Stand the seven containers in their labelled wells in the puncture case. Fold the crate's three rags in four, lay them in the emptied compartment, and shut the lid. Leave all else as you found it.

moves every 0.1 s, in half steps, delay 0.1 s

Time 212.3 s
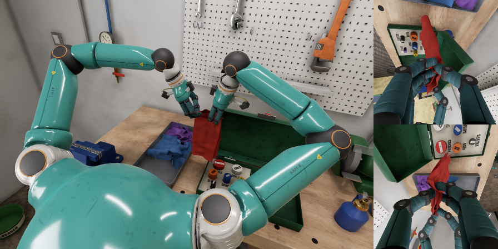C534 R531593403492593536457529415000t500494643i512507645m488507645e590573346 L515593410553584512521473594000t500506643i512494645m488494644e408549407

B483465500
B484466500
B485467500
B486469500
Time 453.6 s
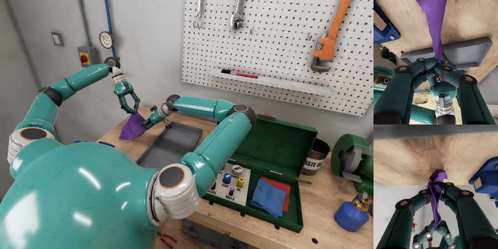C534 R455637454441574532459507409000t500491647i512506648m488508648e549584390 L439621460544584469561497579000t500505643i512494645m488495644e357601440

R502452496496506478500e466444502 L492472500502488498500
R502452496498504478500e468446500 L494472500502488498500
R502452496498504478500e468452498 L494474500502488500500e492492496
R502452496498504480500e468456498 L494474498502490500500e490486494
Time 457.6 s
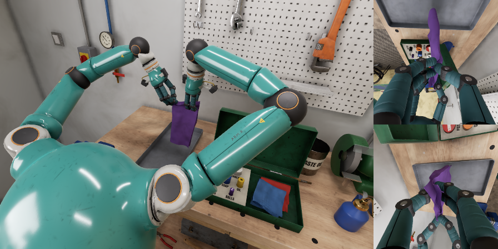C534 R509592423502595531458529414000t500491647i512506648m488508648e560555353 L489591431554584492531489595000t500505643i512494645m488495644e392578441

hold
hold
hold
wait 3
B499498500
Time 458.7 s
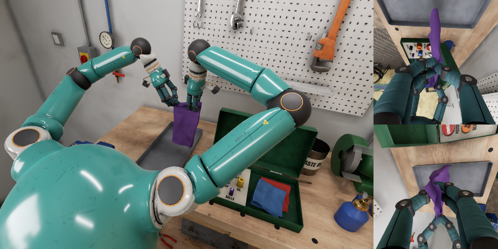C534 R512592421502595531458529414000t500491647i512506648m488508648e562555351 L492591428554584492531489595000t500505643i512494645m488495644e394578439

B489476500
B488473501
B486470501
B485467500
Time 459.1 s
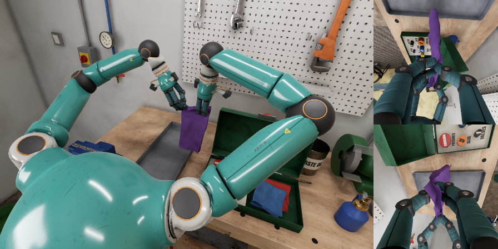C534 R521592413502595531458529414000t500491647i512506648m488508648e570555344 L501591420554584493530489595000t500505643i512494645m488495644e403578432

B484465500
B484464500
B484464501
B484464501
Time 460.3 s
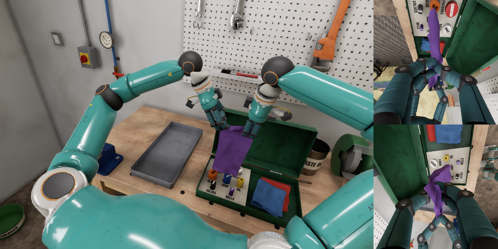C534 R556592382501595531458529414000t500491647i512506648m488508648e605555313 L535591389554584493530489595000t500505643i512494645m488495644e438578401

B496491500
B498496500
hold
hold
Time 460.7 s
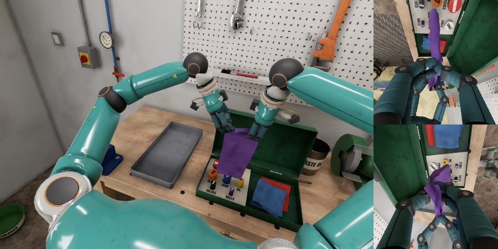C534 R559592379501595531458529414000t500491647i512506648m488508648e609555310 L538591387554584493530489595000t500505643i512494645m488495644e441578397

hold
hold
R500500498 L500500498500500500500
R500500500 L500500500
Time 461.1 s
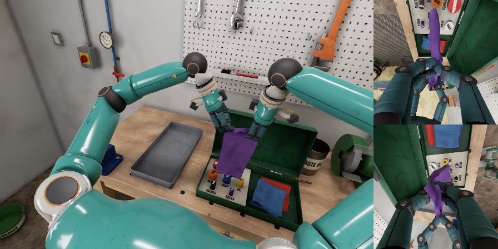C534 R558592380502595531458529414000t500491647i512506648m488508648e609555310 L538591387554584493530489595000t500505643i512494645m488495644e441578398

hold
hold
hold
hold
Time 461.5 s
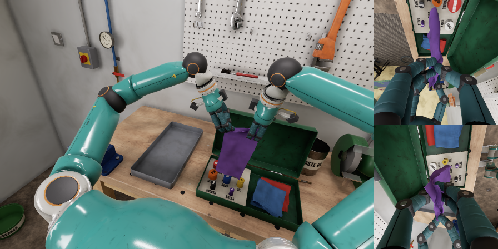C534 R558592380502595531458529414000t500491647i512506648m488508648e609555310 L538591387555583493530489595000t500505643i512494645m488495644e441578397

hold
R504502500 L502502500
R508502498 L506502498
R516500494 L514500494
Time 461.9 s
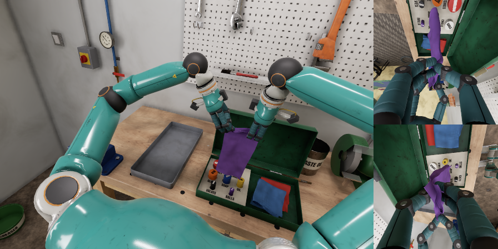C534 R559592379502595531458529414000t500491647i512506648m488508648e609555310 L539591387555583493530489595000t500505643i512494645m488495644e441578397

R522500490498500500500 L520500490
R530500486 L528500486500502502500
R534500484498500502500 L534500484
R536500482 L540500482498500502500
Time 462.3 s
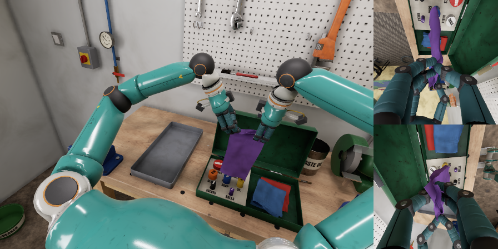C534 R564591377502595530458528413000t500491647i512506648m488508648e611556307 L544591384554584492531489594000t500505643i512494645m488495644e446577397

R538498482498500502500 L540500482498500502500
R538498482 L540500482
R538498482496498500500 L540498480500502502500
R538498482 L540500480
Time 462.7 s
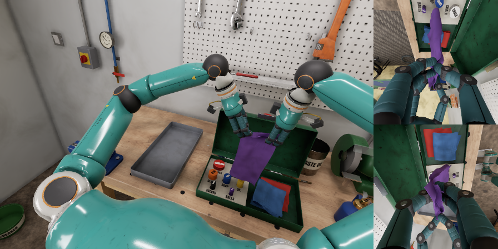C534 R572591373500596528458526413000t500491647i512506648m488508648e615560301 L552591380553584491531491595000t500505643i512494645m488495644e454575394

R536498482498500500500 L540500482500500502500
R536500482498500500500e510510472 L540500482
R538500482498500502500e510510472 L540498480500502502500
R540500480498500502500e510512472 L540500480498502502500
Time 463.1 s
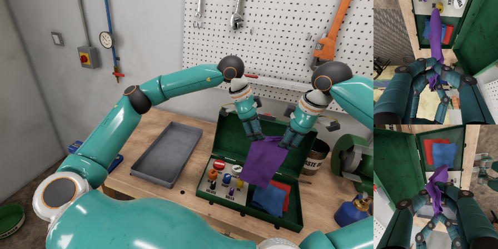C534 R579591369500596526459524412000t500492647i512506647m488507648e618563296 L560591377552585490532491594000t500505643i512494645m488495644e464573391

R540502480496500500500 L538502480498500502500
R538504480 L538504480500500502500
R538502480498500500500 L538500480500500504500
R538506480 L538504480498502504500
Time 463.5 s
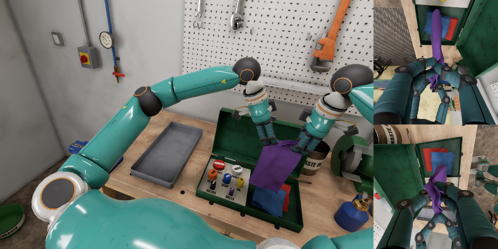C534 R589592364499597524459522411000t500492647i512505647m488506647e620566290 L570591371550586489533493594000t500505643i512494645m488495644e473572386

R538510480498500500500 L536510480
R532520482 L530520482500500502500
R522526486 L522524486
R514528490 L514526490
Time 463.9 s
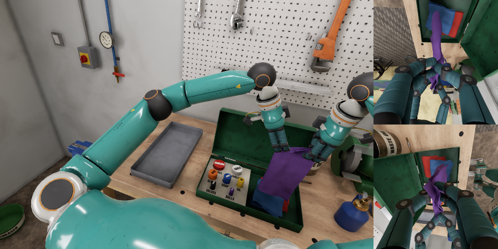C534 R596595360498597523459521411000t500492647i512505647m488506647e622570284 L577594367547587488534495594000t500505643i512494645m488495644e481572381

R508524494 L508524492
R504516496 L504518496
R502510496 L502510498
L500506498
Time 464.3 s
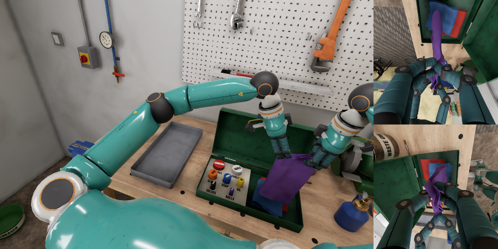C534 R598599359499597523459521411000t500492647i512505647m488506647e623573281 L579598366548587488534495594000t500505643i512494645m488495644e482574381

hold
hold
hold
hold
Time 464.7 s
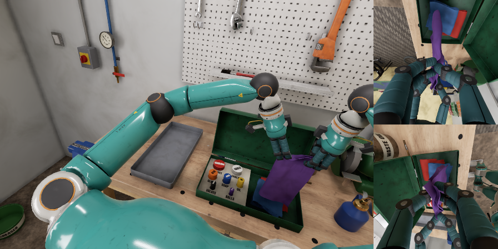C534 R598600359499597523459521411000t500492647i512505647m488506647e623573280 L579599366548587488534495594000t500505643i512494645m488495644e482574381

R502500500
hold
hold
R500500500
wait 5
R502502498498498502500 L500502498
R502506494498496502500 L500508494500498500500
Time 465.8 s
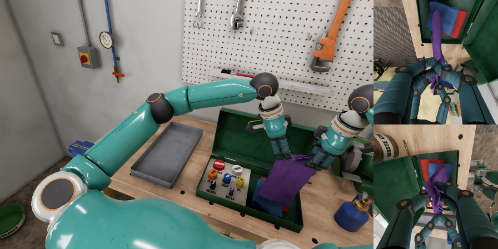C534 R598600359499597523459521411000t500492647i512505647m488506647e623573280 L579599366548587488534495594000t500505643i512494645m488495644e482574381

R504508490498496500500 L502512490498496500500
R506510488496494500500 L502514488498494500500
R506514488496492502500 L504518486498492500500
R506518494496494502500 L504522492498494502500
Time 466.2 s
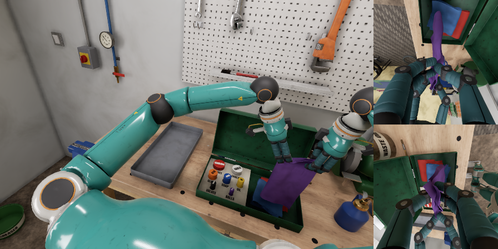C534 R598601357497598522462519410000t500492647i512505647m488506647e623574279 L580601364548587488532495595000t500505643i512494645m488495644e482575381

R504522498496496502500 L502524498498498502500
R502524506 L500524506
R502522512498500500500 L500522512498502500500
R502518514 L500518516
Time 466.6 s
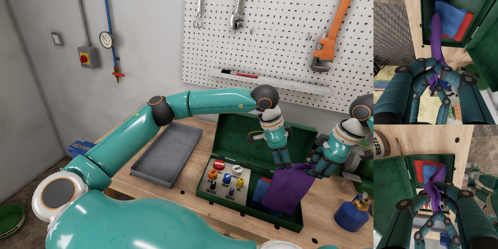C534 R599606356495598519465516408000t500492647i512505647m488506647e624575278 L580606363548587489529497596000t500505643i512494645m488495644e482578382

R502516518500502502500 L500516520500500502500
R500514520 L500516522502500502500
R500514520 L500516522
R502514522498500502500 L500514522
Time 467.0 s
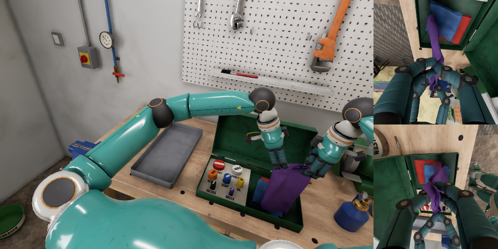C534 R599610360494598518464515408000t500492647i512505647m488506647e624575281 L581610367547587488529497596000t500505643i512494645m488495644e482580383

R502514522 L500512522502500502500
R502514520500502502500 L502514522
R502514518 L502516520504502500500
R504514518 L504516520
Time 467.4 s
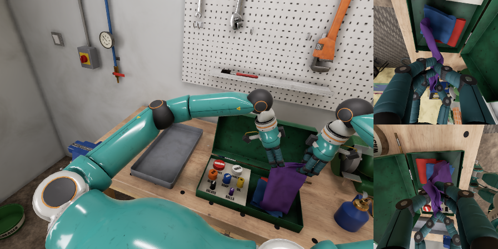C534 R600613365493598517464513408000t500492647i512505647m488506647e624574285 L581613372546588489530497595000t500505643i512494645m488495644e482582384

R506514520502502500500 L504516520504500500500
R506516518 L506516520
R506516518502502500500 L506514520502500500500
R506516518502502500500 L506516518504500500500
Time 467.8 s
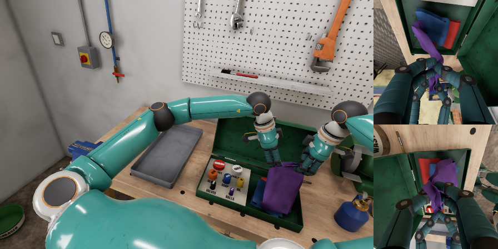C534 R601617369493598518462514408000t500492647i512505647m488506647e624574287 L582617376546588491530494595000t500505643i512494645m488495644e483584384

R506514518502502500500 L506516518
R506514516502502500500 L506516518504500500500
R506516516502502500500e498496506 L504516518
R506516518502502500500e498496508 L506516520504500500500
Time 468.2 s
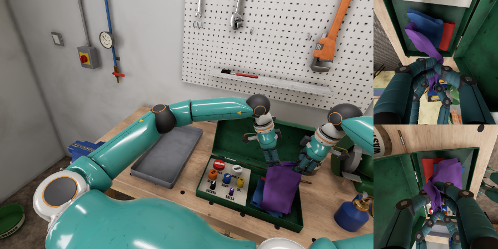C534 R602620373493598519461515409000t500492647i512505647m488506647e624574290 L584620380547588493530492595000t500505643i512494645m488495644e484586384

R504514518504502500500e498498508 L506516520
R506516518 L506516518504498500500
R508516518504502500500 L506516518504498500500
R508516516 L508514518506500498500
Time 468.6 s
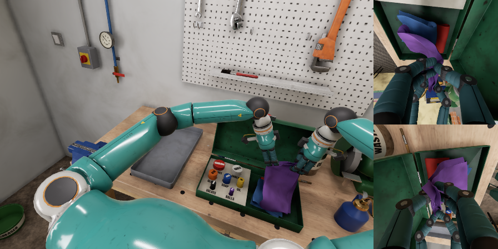C534 R603624377493598521460517410000t500492647i512505647m488506647e623574292 L585624385547588495530490595000t500505643i512494645m488495644e485588384

R508516516504502500500 L508518518
R508516516 L508518518504498500500
R508518516504502498500 L508516518504498500500
R508516516 L508516518506498498500
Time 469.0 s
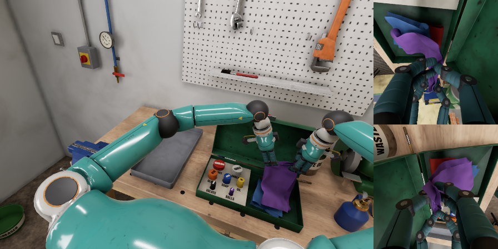C534 R605627381494597524459519411000t500492647i512505647m488506647e623574294 L587628389547588498529486595000t500505643i512494645m488495644e486590383

R508516516504500500500 L506516516506498498500
R508516518504500500500 L506516516504498500500
R508514516504502500500 L508516516504498500500
R506512512 L506514514
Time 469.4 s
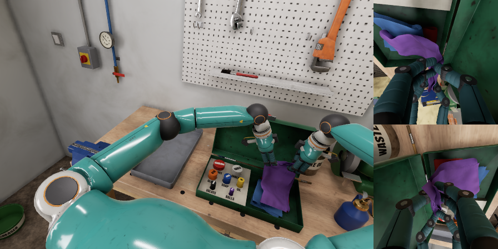C534 R607631385494596526458522412000t500492647i512505647m488506647e623575296 L588631392548588502528483594000t500505643i512494645m488495644e487591382

R504510510 L504508512504500500500
R502506508502500500500 L502504508
R502504504 L502504504
L502502500500498500500
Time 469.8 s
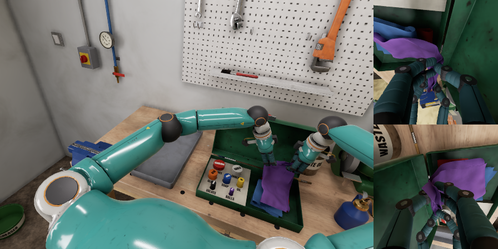C534 R608633387495596528458523412000t500492647i512505647m488506647e623576297 L590633395548588504528480594000t500505643i512494645m488495644e489592382

hold
hold
hold
R500500498 L498500498
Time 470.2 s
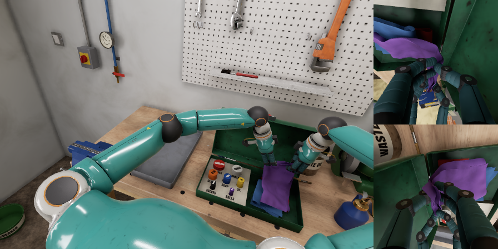C534 R608634388494596528458523412000t500492646i512505647m488505647e623576297 L590634395548588504527480594000t500505643i512494645m488495644e489593381

R500500494 L498502496
R498502490502502500500 L496504492502500500500
R496504486504502500500 L494506486504498500500
R494506482504500500500 L492506482504498500500
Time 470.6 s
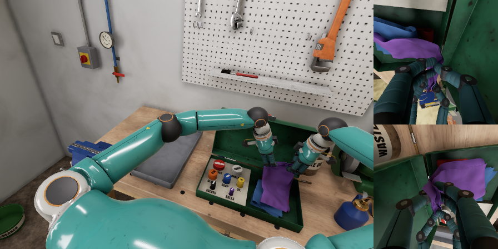C534 R607634386495596529457524413000t500492646i512505647m488505647e624576296 L590634394548587505527480594000t500505643i512494645m488495644e488593382

R492508478504500500500 L492506478504498500500
R492510476504500500500 L492508476506498498500
R492510476504500500500 L490510476506498498500
R492512478506502500500 L490510476504496500500
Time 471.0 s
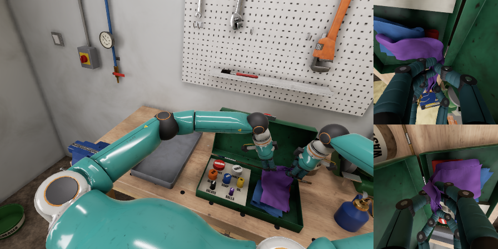C534 R606636382495595532457526414000t500492646i512505647m488505647e625577290 L588636389549587509525476594000t500505643i512494645m488495644e485592384

R492512478506502500500 L490510476504496502500
R492514476504500500500 L492510478504498500500
R492514476504498500500 L492512478504498500500
R492514478506500502500 L490512478504498502500
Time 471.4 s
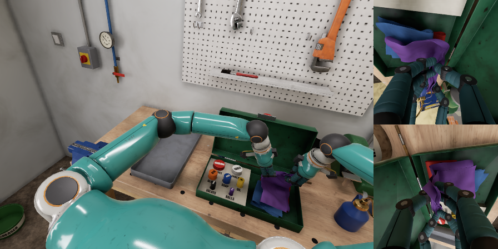C534 R604639377495593535457530415000t500492646i512505647m488505647e625579284 L586638384549586514523472593000t500505643i512494645m488495644e484591385

R492514478506500502500 L490512478506498502500
R492516478504500502500 L492514478504496500500
R492516478504500502500 L492514478504496500500
R494516480506500500500 L492514478504498500500
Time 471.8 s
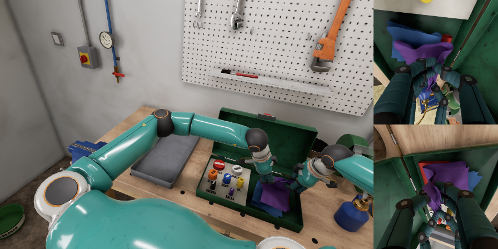C534 R602642372494592539456533416000t500492646i512505647m488505647e625581277 L584641380548586518521469593000t500505643i512494645m488495644e483590385

R494516480506500500500 L492514478504498500500
R492516482 L492514480504498502500
R492518482502498502500 L492514480502498502500
R494520484 L494516482502496502500
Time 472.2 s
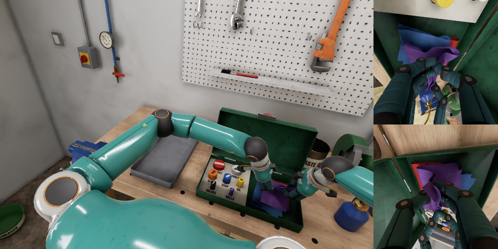C534 R600646368494590542456536417000t500492646i512505647m488505647e625582272 L582644375548585522519466592000t500505643i512494645m488495645e484590385

R494520484502498502500 L494518482
R494520484 L494518482500498500500
R494520484500498500500 L494516484500498500500
R496518488500498500500 L494514486502498502500
